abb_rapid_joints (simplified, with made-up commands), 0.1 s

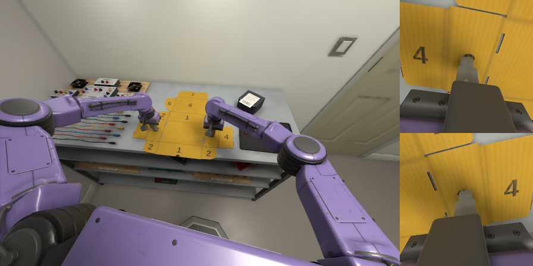R joints 82 -2 82 52 -68 -91 80, 580 47 866, 8 1 -100, 6 -100 0, 0. L joints 109 55 45 89 -61 -68 50, 545 365 866, 8 1 -100, 7 -100 0, 0. Torso joints 767. Base. Head 13 53. Camera 120 14 1475, 59 13 -80, 22 -98 0
T_ROB_R: MoveAbsJ [81.8,-2.1,82.1,52.4,-68.4,-91.1,79.7], v10, fine, tool0;
T_ROB_R: g_MoveTo 0.0;
T_ROB_L: MoveAbsJ [109.4,54.9,45.0,88.9,-61.0,-68.0,50.5], v10, fine, tool0;
T_ROB_L: g_MoveTo 0.0;
Set_torso [767.1];
Set_base [0.0,0.0,0.0];
Set_head [12.6,53.0];

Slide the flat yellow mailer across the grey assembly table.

T_ROB_R: MoveAbsJ [82.2,2.2,80.4,62.6,-69.2,-90.4,84.7], v500, fine, tool0;
T_ROB_L: MoveAbsJ [111.4,57.7,43.3,93.9,-63.4,-68.1,53.6], v300, fine, tool0;
T_ROB_L: g_MoveTo 0.1;
Set_torso [764.7];
Set_base [0.1,0.0,0.0];
Set_head [12.5,52.9];
